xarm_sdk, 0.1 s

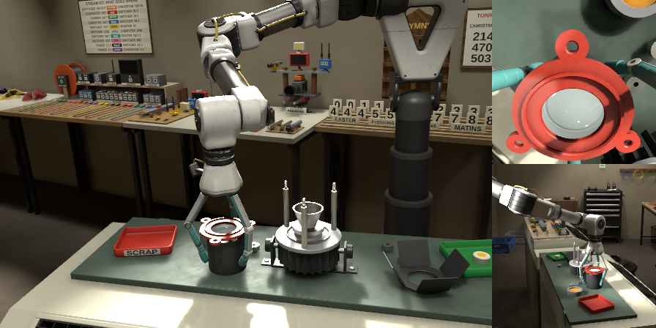R 548 -494 884, 0 0 -100, -37 93 0, 77, tips 0 -43 199, 40 23 199, -39 22 199. Base. Camera 1385 -335 1364, -94 -12 -32, -11 99 -5
arm.set_servo_cartesian([548.1, -493.9, 883.9, 179.9, 0.0, -158.4])
arm.set_gripper_position(372)
arm.move_thumb(0.0, -43.2, 198.8)
arm.move_index(39.9, 23.1, 199.3)
arm.move_middle(-38.7, 22.5, 199.4)
base.move(0.0, 0.0, 0.0)

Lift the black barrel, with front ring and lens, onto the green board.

arm.set_servo_cartesian([548.2, -493.9, 883.4, 179.9, -0.1, -158.4])
arm.set_gripper_position(385)
arm.move_thumb(0.0, -45.1, 198.8)
arm.move_index(41.9, 23.5, 199.3)
arm.move_middle(-40.1, 23.5, 199.4)
base.move(-0.1, -0.1, 0.0)
